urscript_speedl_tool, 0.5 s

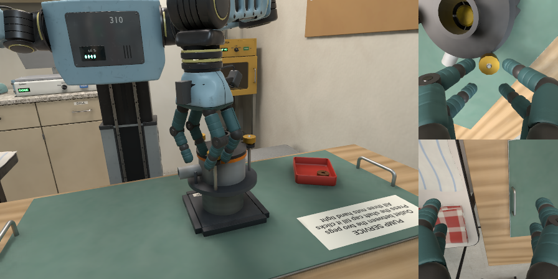R -460 79 423, 0 100 0, 99 0 17, 112, tips 19 -66 131, 19 66 131, -19 66 131, -19 -66 131. L -12 166 406, 0 100 0, 75 1 -67, 32, tips 19 25 131, 19 -23 131, -19 -23 131, -19 22 131. Base. Camera 322, -1 33 94, 100 4 0

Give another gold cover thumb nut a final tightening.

speedl(in_tool([0.000, 0.000, 0.000, 0.00, 0.00, 0.00]), a=5) # right
rq_move(0) # right
set_thumb([0.000, 0.000, 0.000]) # right
set_index([0.000, 0.000, 0.000]) # right
set_middle([0.000, 0.000, 0.000]) # right
set_ring([0.000, 0.000, 0.000]) # right
speedl(in_tool([0.012, -0.017, -0.057, 0.00, 0.00, 0.19]), a=5) # left
rq_move(187) # left
set_thumb([0.000, 0.000, 0.000]) # left
set_index([0.000, 0.000, 0.000]) # left
set_middle([0.000, 0.000, 0.000]) # left
set_ring([0.000, 0.000, 0.000]) # left
set_base([0.000, 0.000, 0.000])
